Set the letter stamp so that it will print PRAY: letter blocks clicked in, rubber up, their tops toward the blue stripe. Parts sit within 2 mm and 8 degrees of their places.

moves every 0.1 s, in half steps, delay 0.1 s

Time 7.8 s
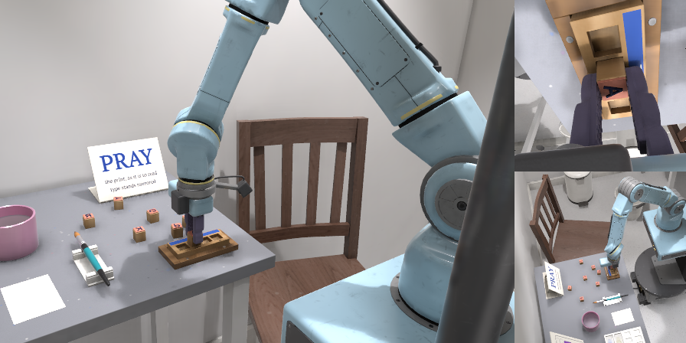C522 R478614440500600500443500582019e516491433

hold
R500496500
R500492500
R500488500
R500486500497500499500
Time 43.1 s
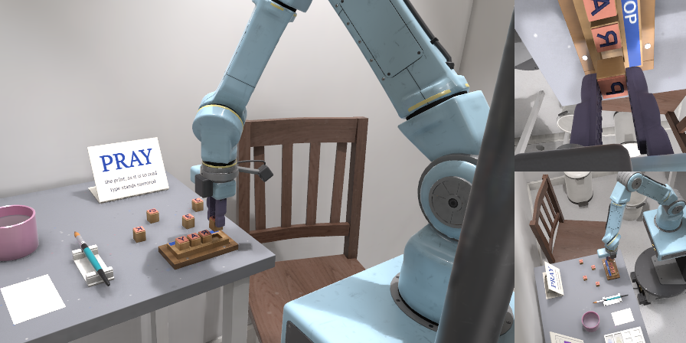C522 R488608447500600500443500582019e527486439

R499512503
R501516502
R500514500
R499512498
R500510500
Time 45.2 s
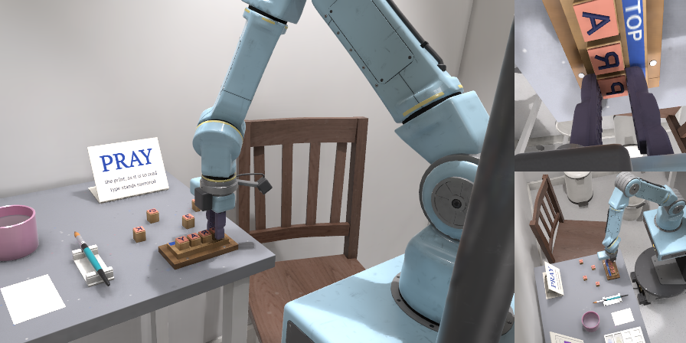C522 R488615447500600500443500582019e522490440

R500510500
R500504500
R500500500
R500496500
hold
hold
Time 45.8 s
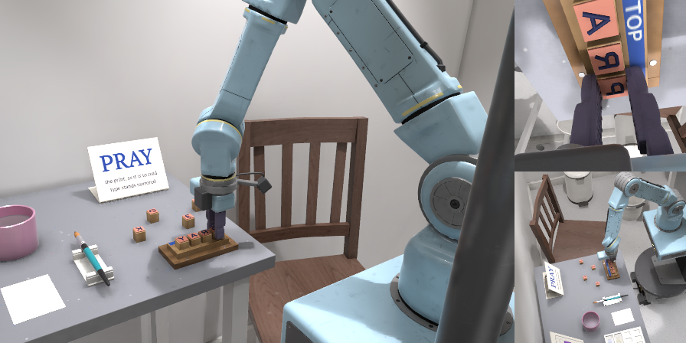C522 R488615447501600500443501582019e523490440

hold
R500502500
R500504500
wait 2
R500502500500500500514
hold
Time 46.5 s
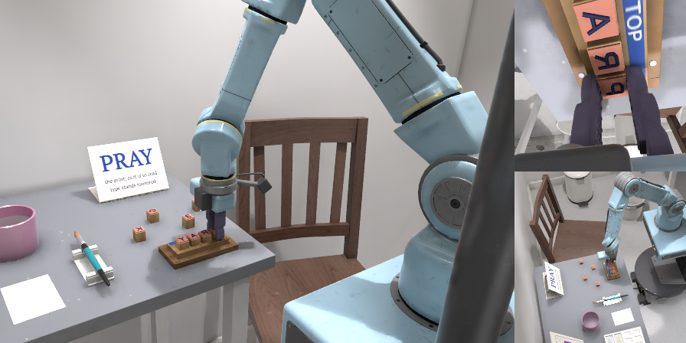C522 R488615447500600500443500582019e523490440

hold
hold
R500494500
R504484499
R503468497
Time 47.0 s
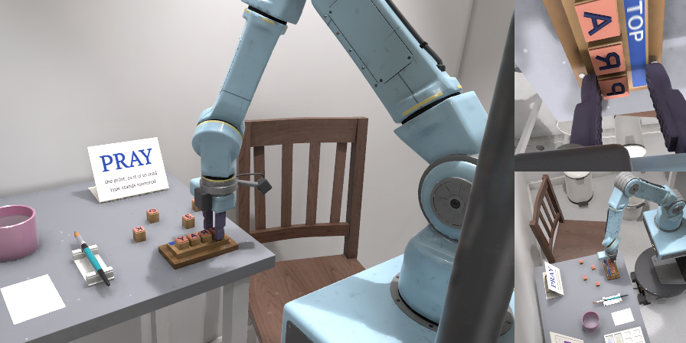C522 R488615447500600500443500582033e523490440

R501452497
R500436500
R500422500
R499422498
R501432497
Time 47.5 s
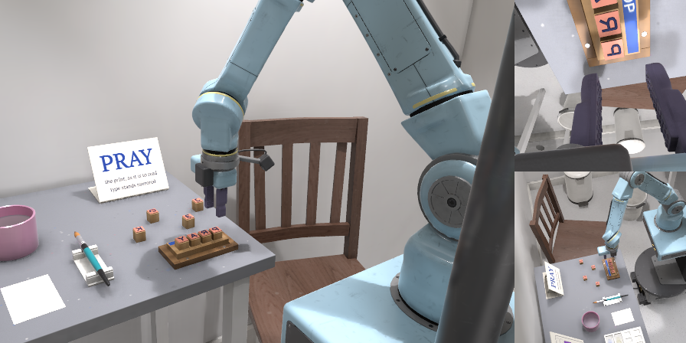C522 R488600447500600500443500582033e532481436

R502456499
R500480500
hold
hold
hold
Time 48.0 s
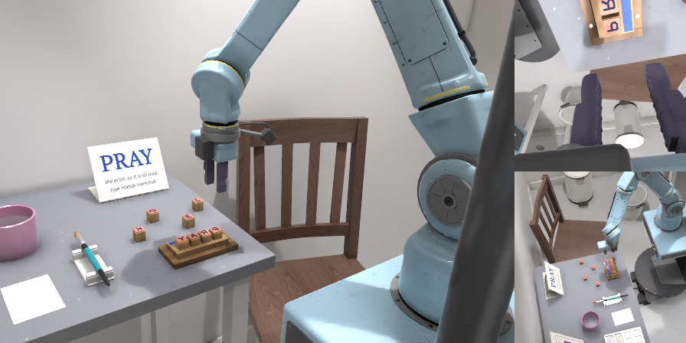C522 R488590446500600500443500582033e539476432

hold
hold
hold
hold
hold
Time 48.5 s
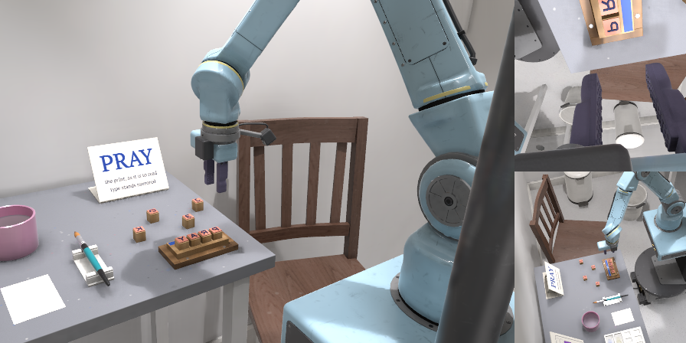C522 R488590446500600500443500582033e539476432

hold
hold
hold
hold
hold
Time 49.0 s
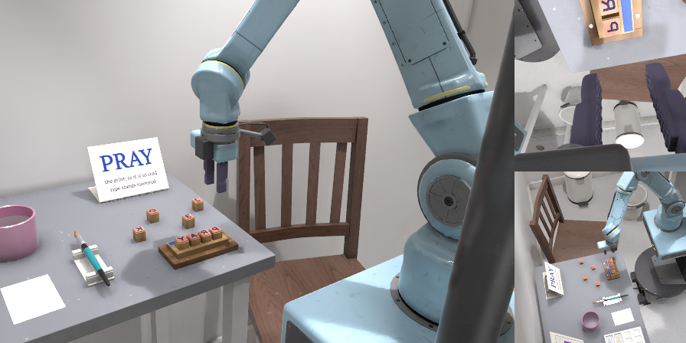C522 R488590446500600500443500582033e539476432

done
